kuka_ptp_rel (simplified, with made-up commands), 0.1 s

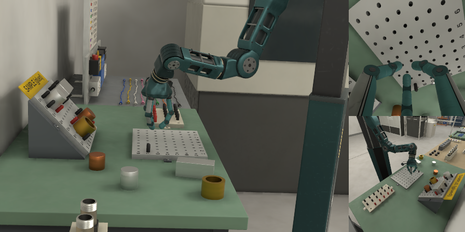R joints -50 17 86 -39 -94 -104, 395 263 79, 0 1 -100, -85 53 0, 23, tips 0 -20 152, 17 10 153, -17 10 152. Torso joints 811. Base. Camera -238 1686 499, 36 -90 -24, -92 -38 6

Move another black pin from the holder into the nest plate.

PTP_REL {A1 3.35, A2 -2.09, A3 3.02, A4 0.72, A5 1.31, A6 -3.11}
GRIP(23.6)
